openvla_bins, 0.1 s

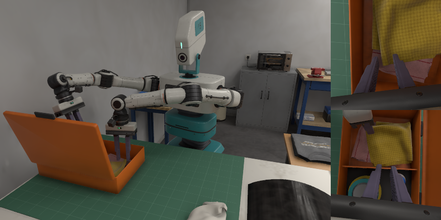R -364 116 1054, 35 92 17, -42 31 -85, 21. L -191 216 1093, 1 96 28, -99 -3 12, 34. Base. Camera 629, -1 -94 -34

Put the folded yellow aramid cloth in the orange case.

128 128 128 128 128 128 42 128 132 130 128 128 128 67 128 128 128
